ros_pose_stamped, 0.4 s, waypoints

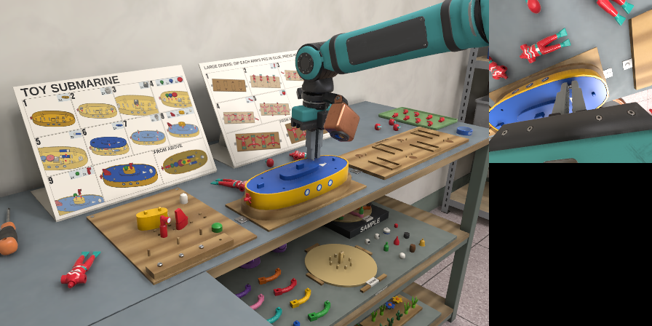R 658 -192 73, 0 0 -100, -46 -89 0, 7. Base. Camera 255 755 460, 50 -78 -38, -84 -54 -1
pose: {position: {x: 0.6584, y: -0.1924, z: 0.0727}, orientation: {x: -0.971, y: 0.238, z: 0.002, w: 0.001}}
gripper: {position: 0.0072}
base: {forward: 0.0000, left: 0.0000, turn_left: 0.000}

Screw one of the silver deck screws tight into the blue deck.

pose: {position: {x: 0.6574, y: -0.1934, z: 0.0708}, orientation: {x: -0.971, y: 0.240, z: 0.000, w: -0.002}}
gripper: {position: 0.0002}
base: {forward: -0.0001, left: 0.0001, turn_left: 0.000}
